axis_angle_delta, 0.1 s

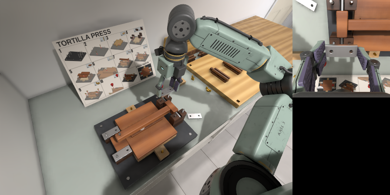R 594 32 1043, 0 0 -100, -32 95 0, 63. Base. Camera 261 218 1444, 60 -19 -78, -26 -96 3

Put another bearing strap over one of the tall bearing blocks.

position: 0.0 0.0 -1.4; gripper: 5.4
base: 0.0 0.0 0.0
